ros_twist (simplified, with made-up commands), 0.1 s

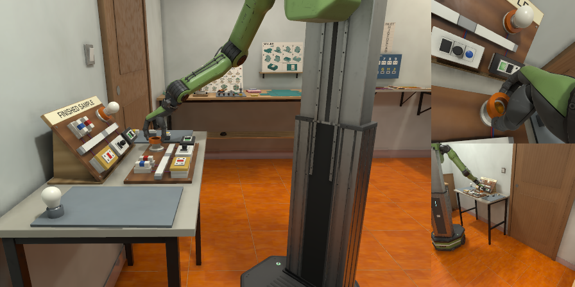R 330 -526 865, 2 -1 -100, 43 -90 2, 50, tips 15 14 124, 24 78 125, 6 78 125, -10 43 56. Base. Camera 935 567 1200, -62 -73 -28, -76 65 -1

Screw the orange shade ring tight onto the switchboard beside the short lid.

twist: {linear: {x: 0.000, y: -0.002, z: -0.023}, angular: {x: 0.03, y: 0.01, z: 0.00}}
gripper: {position: 0.034}
thumb: {thumb_x: 0.000, thumb_y: 0.000, thumb_z: 0.000}
index: {index_x: 0.000, index_y: 0.000, index_z: 0.000}
middle: {middle_x: 0.000, middle_y: 0.000, middle_z: 0.000}
ring: {ring_x: 0.000, ring_y: 0.000, ring_z: 0.000}
cmd_vel: {linear: {x: 0.000, y: 0.000}, angular: {z: 0.00}}
